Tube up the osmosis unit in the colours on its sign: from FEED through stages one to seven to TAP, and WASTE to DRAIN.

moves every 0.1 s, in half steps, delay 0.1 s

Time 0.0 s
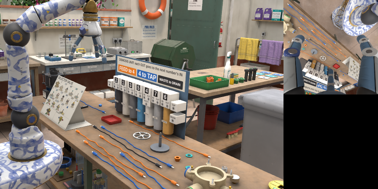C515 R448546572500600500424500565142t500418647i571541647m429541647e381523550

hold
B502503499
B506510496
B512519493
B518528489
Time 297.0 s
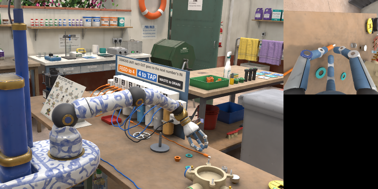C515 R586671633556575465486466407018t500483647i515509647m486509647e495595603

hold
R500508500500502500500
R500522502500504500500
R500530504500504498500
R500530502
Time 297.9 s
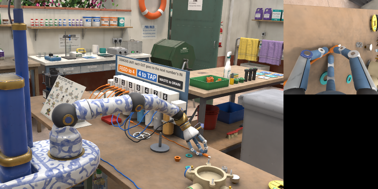C515 R587678633556574463483467407016t500485646i514509647m486509646e495603605

R500516498t500503501i495497499m503497500
Rt500503501i498499499m503497500
Rt500503501m503496500
Rt500503501m504496500
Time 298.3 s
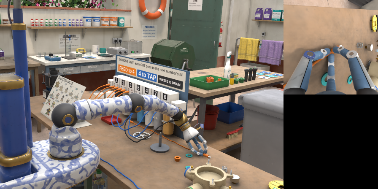C515 R587678633556574463483467407009t500491646i514507648m491508647e494604606

R500510494t500499500i494498498m502496499
R500504494500500502500t500503498i490495496m506493496
R500498494t500505498i489494495m507493495
R500494498
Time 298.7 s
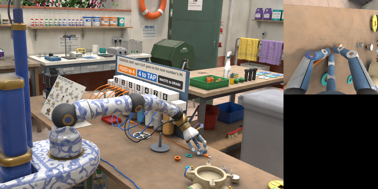C515 R587678633556574463483467407007t500491646i513505647m491507647e495603605

R500484494m508494495
R497472486t500505497
R494458475t500504498i495499498m507494496
R494444469
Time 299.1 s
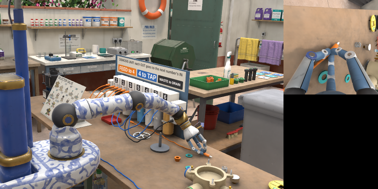C515 R586674631556574463483467407002t500492646i507503645m491507647e495595602

R492438467
R492440469t500504498i497499499m506495496
R494446473i496499498m507494495
R495458480i497499499m506495496
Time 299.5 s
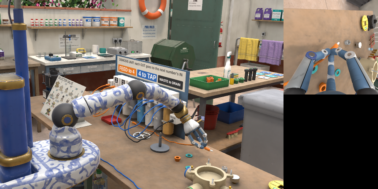C515 R585662624556574463483467407002t500492647i507503645m491507647e495582596

R497472486
hold
hold
hold
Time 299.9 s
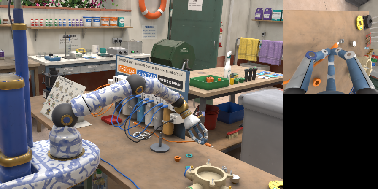C515 R584657622556574463483467407002t500492646i507503645m491507647e494578594

hold
hold
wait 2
R502482500500498498500
R508460501498498498500
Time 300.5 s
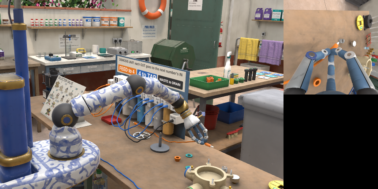C515 R585656622556574463483467407002t500492647i507503645m491507647e494578594

R512436501496496496500
R516418503496494494500
R516400503495492490500
R516384503493492487500
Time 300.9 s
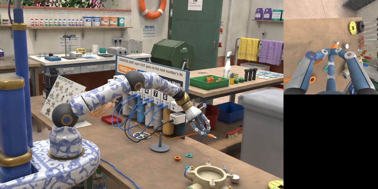C515 R588639623561570464486465407002t500492647i507503645m491507647e492571593

R514374503491490485500
R512370505489486483500
R508368505490484479500i496499498m507495496
R504368506490484477500t500505497i495498497m508494495
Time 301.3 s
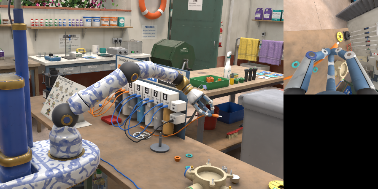C515 R591612624573560466490460409002t500492647i507503645m491507647e486561591

R498370506490482475500t500506497i494497497m509493495
R493372508490482473500t500507497i493497497m510493494
R489372507490480473500t500508496i493496496m511492493
R487374511490478471500t500509495i492496495m512492492
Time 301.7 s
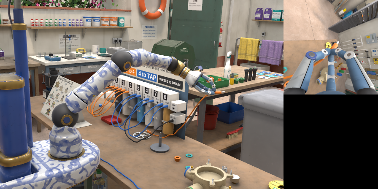C515 R590584626586542473494455411001t500492646i506503645m491506647e476548588

R481380513492478471500
R479386514494480471500
R477396516496482474500
R474406520496482478500
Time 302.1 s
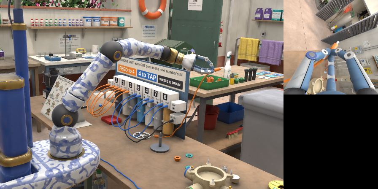C515 R586559629596523485498452412000t500492646i505503644m492506647e466539583

R472414524497484482500
R470422526499486486500
R468430528499488490500t500507497i494497497m510492494
R464434527500490494500t500504498i497498499m507494496
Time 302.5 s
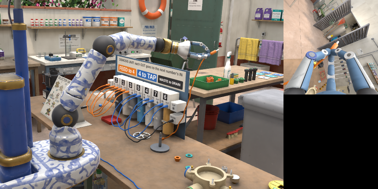C515 R580542635599512495502450413000t500492646i505503644m492506647e459534581

R458438525500492500500i499499500m506495497
R454442519500494506500t500504498i498499499
R454442505501496510500
R454444493501498514500
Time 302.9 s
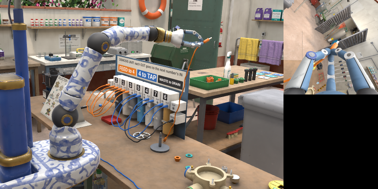C515 R570529639599515500507451413001t500491647i506503645m491506647e453531580

R455444481501498514500
R458446475499498514500
R458444467499498516500
R454446465501498518500
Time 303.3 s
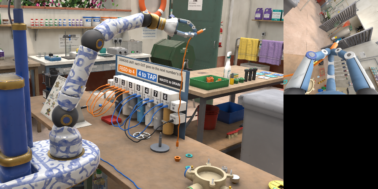C515 R561518634597526501514452414001t500491647i506503645m491506647e448529577

R449450460500498522500
R443456462500496524500t500506497i497498498m507495495
R438472467500494528500i495497498m509494495
R437488477498494532500t500507496i494497497m510493494
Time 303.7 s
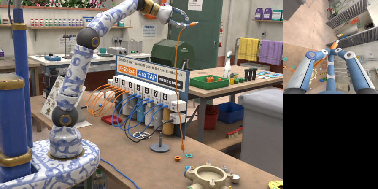C515 R549510626591542504525455414001t500492647i506503645m491506647e444527574

R434510495497494534500t500508496i493496496m511493493
R431534511497494536500t500509495i493496495m512492492
R424556528497492536500i492495495
R421572542495492536500
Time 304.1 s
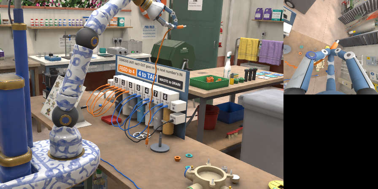C515 R534516628578563508540461417000t500492646i505503644m492506647e442527574

R422582556496492532500i493496496
R423586565496492528500
R425586569496492522500
R427584571499492518500
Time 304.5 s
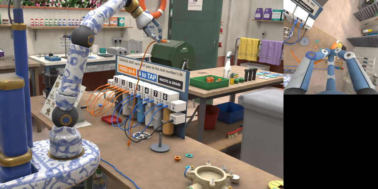C515 R517534641564576510552467421000t500492646i505503644m492506647e438526575

R428582575499492514500
R428582577499492510500
R432582579500492506500
R432580581500490504500
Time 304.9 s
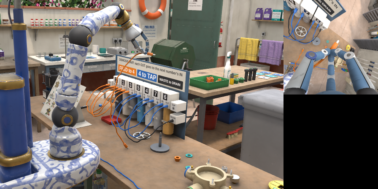C515 R501552657558581512558470424000t500492646i505503644m492506647e436526577

R434580583500490502500
R436580585502490502500
R437580588502490500500
R442582586502488496500
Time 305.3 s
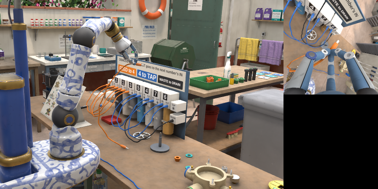C515 R487569675557581516563470428000t500492646i505503644m492506647e440529585

R445584590502486494500
R449584591502486494500
R455584593504484494500
R459584593505484492500
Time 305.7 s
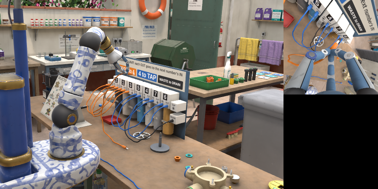C515 R476587695558578523568468434000t500492646i505503644m492506647e444535599

R465584596507482490500
R471586596507480488500
R477586597507478488500
R483586597509478489500
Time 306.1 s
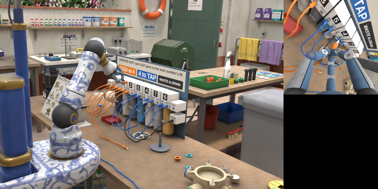C515 R469605715560573534574465443000t500492646i505503644m492506647e445546615

R491584594509480489500
R500578586509482489500
R509566573507484490500
R516552559507486492500
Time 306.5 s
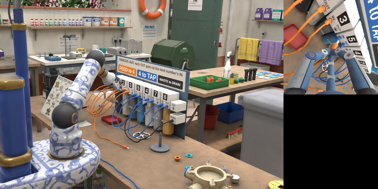C515 R468622734560566544578462450000t500492646i504503644m492506647e445560628

R521538544
R524526530504496496500
R517512515
Rt500508496i495496497m510493494
